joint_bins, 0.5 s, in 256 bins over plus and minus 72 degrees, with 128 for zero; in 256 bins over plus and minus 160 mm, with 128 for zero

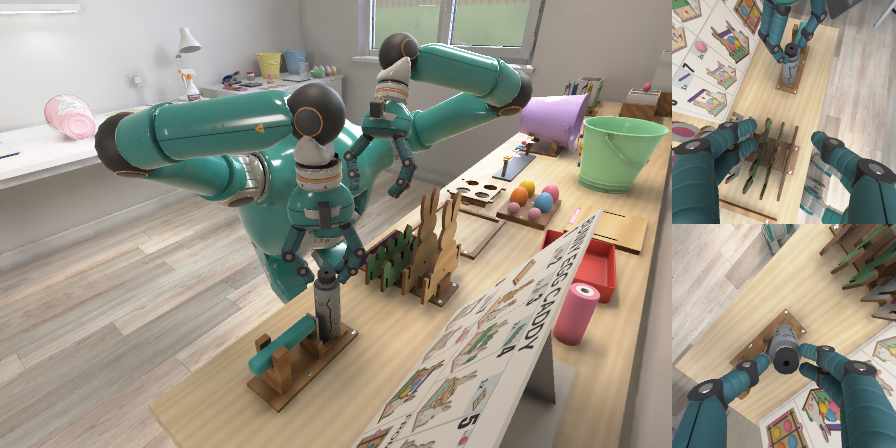R joints -11 138 71 92 123 -98 -22, 497 -250 920, 1 0 -100, 40 92 1, 32, tips 0 -25 146, 12 24 147, -12 24 146. L joints 151 48 -61 109 -76 84 -48, 413 -89 988, 28 -42 -86, -86 -51 -3, 59, tips 0 39 145, 12 -37 146, -12 -37 146. Torso joints 228. Base. Camera 883 -472 1261, -73 46 -50, 55 84 -3

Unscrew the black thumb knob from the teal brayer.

138 130 115 128 133 132 231 65 128 128 128 128 128 128 128 128 128 128 128 128 128 128 128 128 120 128 128 128 128 128 128 128 128 128 128 128 128 128
